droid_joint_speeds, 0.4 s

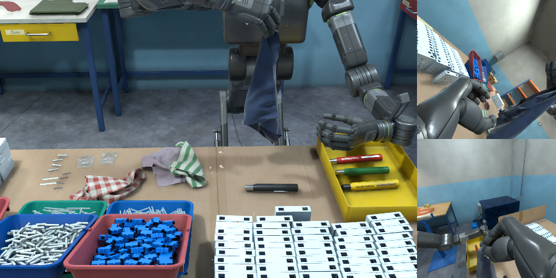R joints 103 39 -80 79 144 -66 -3, 466 -46 461, -50 51 -70, 58 80 17, 0, tips 13 41 124, 21 48 125, 4 50 126, -13 47 121, -28 49 110. L joints 40 15 -9 56 112 -82 5, 537 104 211, -46 -88 10, -89 46 -1, 37, tips 15 -21 124, 21 -73 125, 4 -73 125, -13 -74 122, -27 -76 109. Torso joints 295. Base. Camera 1562 -225 808, -85 1 -53, 2 100 -1

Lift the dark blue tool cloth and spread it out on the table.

[-0.18, -0.06, 0.28, -0.07, -0.11, -0.26, -0.03, 1.00, 0.000, 0.000, 0.000, 0.000, 0.000, 0.000, 0.000, 0.000, 0.000, 0.000, 0.000, 0.000, 0.000, 0.000, 0.000, 0.24, -0.08, -0.13, -0.40, 0.01, -0.21, -0.15, 0.61, 0.000, 0.000, 0.000, 0.000, 0.000, 0.000, 0.000, 0.000, 0.000, 0.000, 0.000, 0.000, 0.000, 0.000, 0.000, 0.005, 0.000, 0.000, 0.000]
